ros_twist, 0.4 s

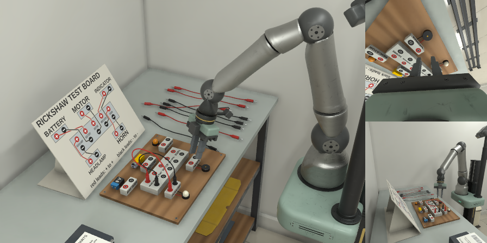R 429 175 95, 14 25 -96, -87 50 0, 24. Camera -100 1265 1048, 39 -73 -56, -89 -46 -2

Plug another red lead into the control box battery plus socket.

twist: {linear: {x: -0.016, y: -0.112, z: 0.001}, angular: {x: -0.45, y: 0.32, z: -0.43}}
gripper: {position: 0.024}
